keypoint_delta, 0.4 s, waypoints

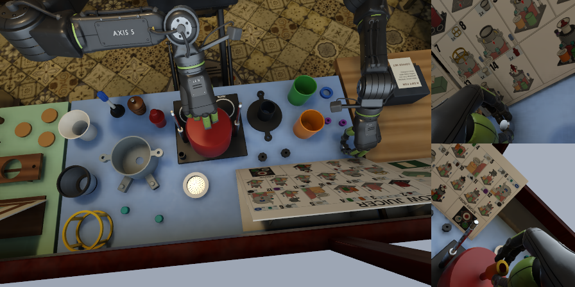R -32 543 242, 0 100 -3, 24 -2 -97, 16, tips 15 30 124, 24 61 125, 6 61 125, -10 43 56, -22 42 51. L 413 721 206, 0 100 0, -25 0 97, 13, tips 15 -32 124, 24 -59 125, 6 -61 125, -10 -42 56, -22 -42 51. Base. Camera 1513, -2 96 29, 100 2 0

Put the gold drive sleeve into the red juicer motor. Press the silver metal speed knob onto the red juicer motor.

R498506501505499484498500512t502516495i498491497m500491497r500500500l500500500 L499500501504499487498499510t502484495i498507497m499508497r500501500l500500500 B500500500
